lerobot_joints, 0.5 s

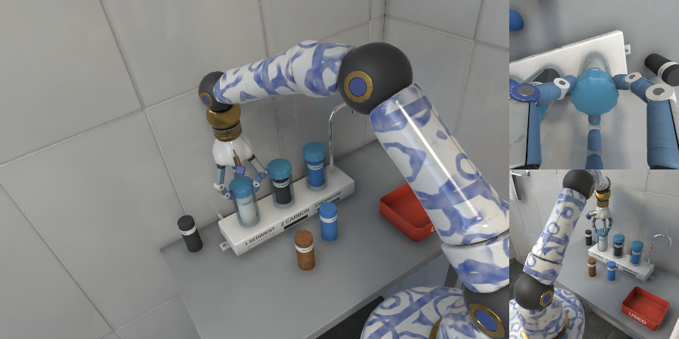R joints -1 40 22 73 -15 70 -20, 594 137 165, 0 -1 -100, 72 69 -1, 50, tips 0 -32 146, 29 17 146, -28 17 146. Torso joints 521. Base. Camera -49 367 756, 72 -30 -63, -50 -85 -15
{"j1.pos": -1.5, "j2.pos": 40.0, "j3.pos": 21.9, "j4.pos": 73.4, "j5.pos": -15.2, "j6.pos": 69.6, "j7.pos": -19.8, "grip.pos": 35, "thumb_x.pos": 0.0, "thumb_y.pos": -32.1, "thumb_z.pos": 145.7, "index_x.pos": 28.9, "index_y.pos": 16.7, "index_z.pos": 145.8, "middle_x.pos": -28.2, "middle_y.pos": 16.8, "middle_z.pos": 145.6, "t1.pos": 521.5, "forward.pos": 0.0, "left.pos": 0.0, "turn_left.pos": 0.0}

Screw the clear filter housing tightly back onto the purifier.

{"j1.pos": -9.5, "j2.pos": 38.6, "j3.pos": 8.6, "j4.pos": 73.3, "j5.pos": -6.5, "j6.pos": 68.6, "j7.pos": 33.7, "grip.pos": 24, "thumb_x.pos": 0.0, "thumb_y.pos": 1.8, "thumb_z.pos": 128.4, "index_x.pos": -11.8, "index_y.pos": -7.6, "index_z.pos": 118.4, "middle_x.pos": 11.2, "middle_y.pos": -6.4, "middle_z.pos": 118.1, "t1.pos": 521.7, "forward.pos": 0.1, "left.pos": 0.0, "turn_left.pos": 0.0}
